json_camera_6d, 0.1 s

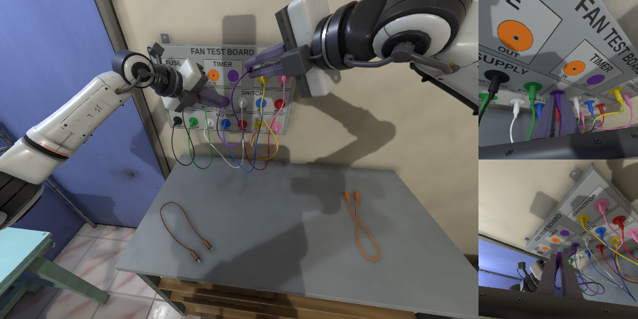R 31 -196 373, -54 -24 81, 47 71 52, 11. L -59 -183 556, 58 -2 82, 70 -49 -51, 11. Base. Head 0 40. Camera 504, 0 -77 -64
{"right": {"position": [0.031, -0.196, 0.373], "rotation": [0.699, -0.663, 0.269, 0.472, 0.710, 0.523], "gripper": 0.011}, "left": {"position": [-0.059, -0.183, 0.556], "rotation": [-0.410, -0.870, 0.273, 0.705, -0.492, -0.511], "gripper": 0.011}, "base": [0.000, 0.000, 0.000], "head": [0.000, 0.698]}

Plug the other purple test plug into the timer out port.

{"right": {"position": [0.031, -0.196, 0.376], "rotation": [0.699, -0.662, 0.272, 0.471, 0.711, 0.521], "gripper": 0.001}, "left": {"position": [-0.058, -0.191, 0.566], "rotation": [-0.431, -0.867, 0.250, 0.699, -0.496, -0.514], "gripper": 0.000}, "base": [0.000, 0.000, 0.000], "head": [0.000, 0.698]}
